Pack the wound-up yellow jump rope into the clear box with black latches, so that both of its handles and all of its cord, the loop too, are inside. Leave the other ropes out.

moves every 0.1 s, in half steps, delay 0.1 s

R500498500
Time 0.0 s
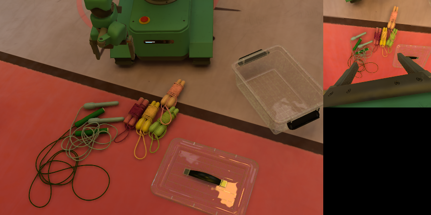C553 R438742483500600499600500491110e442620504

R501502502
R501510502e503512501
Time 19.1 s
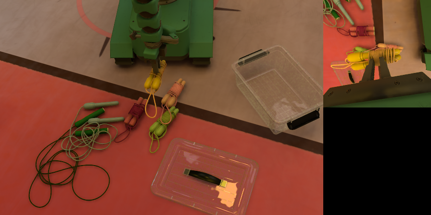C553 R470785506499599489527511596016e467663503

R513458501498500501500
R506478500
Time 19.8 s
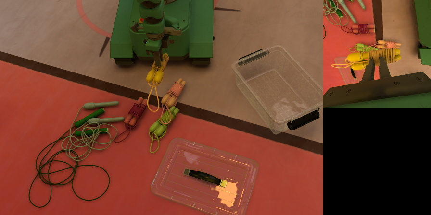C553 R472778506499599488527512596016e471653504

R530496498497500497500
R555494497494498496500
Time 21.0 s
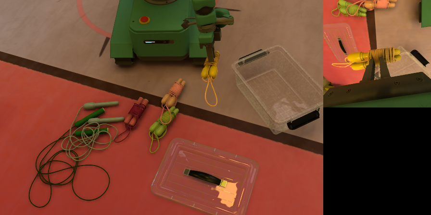C553 R526775503512596474524522595014e513653511

R611498512497494493500
R611498512498494490500
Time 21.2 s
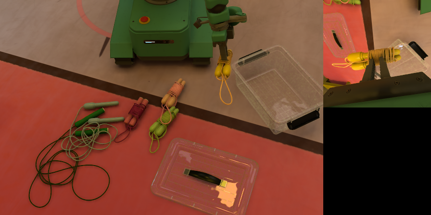C553 R538775504515595474523523595014e524653515

R612496509498494490500
R612496514499494492500
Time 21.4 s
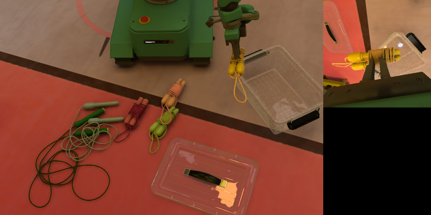C553 R550776506518595473522523595014e533653519

R609500517500496494500
R604514515501496493500
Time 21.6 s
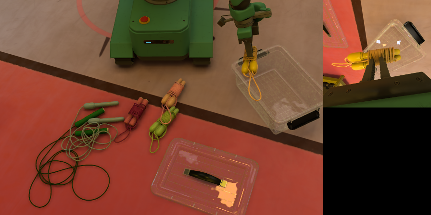C553 R562776507521594474520522595014e542654523

R591534516502496495500
R560562508502496499500
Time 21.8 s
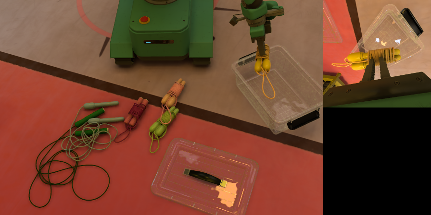C553 R574777509523594474520521596014e551656528

R531582502503498501500
R510594502503500501500
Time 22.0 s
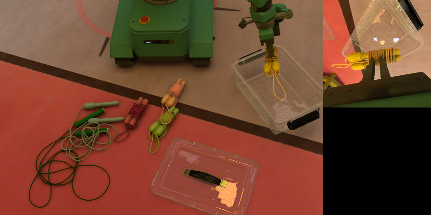C553 R581784509524594476519520596014e557663532

R503596503503500501500
R497598503503498503500
